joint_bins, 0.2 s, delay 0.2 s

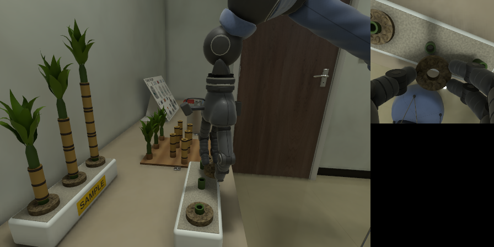R joints 119 1 -115 84 -68 31 -116, 787 154 117, 0 0 -100, 31 -95 0, 44, tips 0 -34 176, 15 32 178, -15 32 178. Torso joints 465. Base. Camera 796 566 344, 15 -94 -29, -99 -16 1

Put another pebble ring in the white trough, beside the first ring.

128 128 128 128 128 128 128 49 128 128 128 128 128 128 128 128 128 128 128 128 128
